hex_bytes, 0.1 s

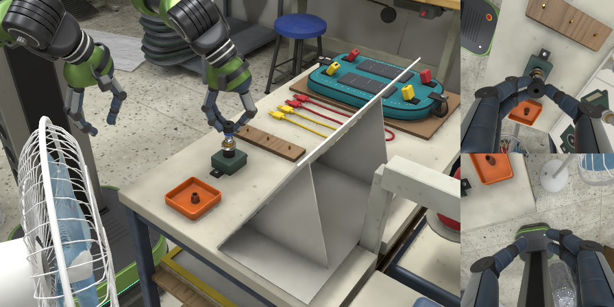R -255 485 766, 0 100 0, -76 0 -65, 27, tips 0 -23 145, 12 21 146, -12 21 147. L -9 538 836, -1 100 1, 94 1 -35, 16, tips 0 18 144, 12 -16 145, -12 -16 145. Base. Camera 647, -1 59 81, 100 1 0

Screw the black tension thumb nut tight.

800800800800800800C968008008008008008008008008008008008007E880E8BDFAB80088D83380079A81A80079A81A800800800
